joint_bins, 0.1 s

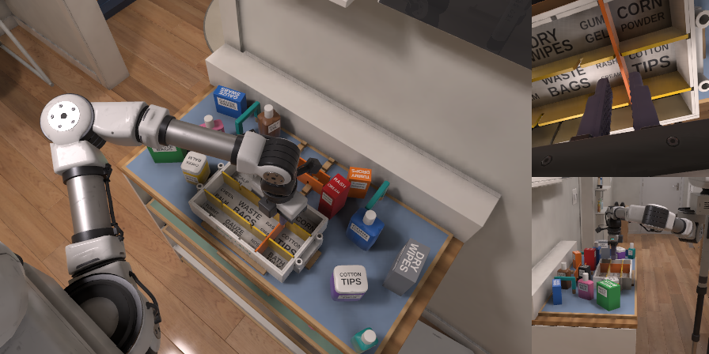R joints -63 107 85 128 74 83 -63, 609 -25 110, 1 0 -100, -5 -100 0, 19. Torso joints 595. Base. Camera 319 -255 908, 38 34 -86, 64 -77 -3

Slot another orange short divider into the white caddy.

131 124 128 118 131 132 161 43 128 128 128 128
